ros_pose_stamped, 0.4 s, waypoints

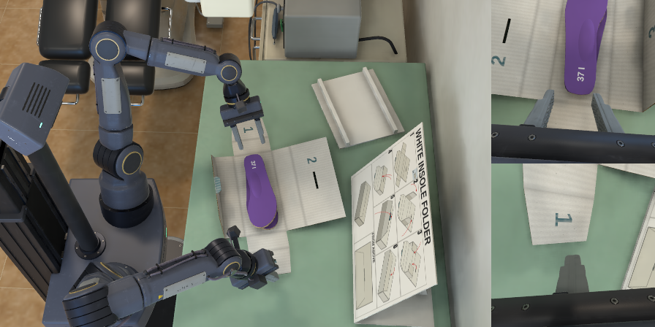R 498 -165 41, 49 17 -86, 81 28 52, 0. L 437 228 65, 24 -47 -85, -97 -20 -16, 52. Base. Camera 530 -840 1602, -6 54 -84, 100 3 -5
right_pose: {position: {x: 0.4985, y: -0.1654, z: 0.0414}, orientation: {x: 0.557, y: 0.786, z: 0.219, w: 0.155}}
right_gripper: {position: 0.0000}
left_pose: {position: {x: 0.4372, y: 0.2276, z: 0.0654}, orientation: {x: 0.733, y: -0.624, z: 0.252, w: 0.103}}
left_gripper: {position: 0.0519}
base: {forward: 0.0000, left: 0.0000, turn_left: 0.000}

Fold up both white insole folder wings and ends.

right_pose: {position: {x: 0.4987, y: -0.1660, z: 0.0410}, orientation: {x: 0.559, y: 0.785, z: 0.219, w: 0.153}}
right_gripper: {position: 0.0001}
left_pose: {position: {x: 0.4258, y: 0.2941, z: 0.0531}, orientation: {x: 0.717, y: -0.658, z: 0.226, w: -0.033}}
left_gripper: {position: 0.0259}
base: {forward: 0.0001, left: -0.0001, turn_left: 0.000}
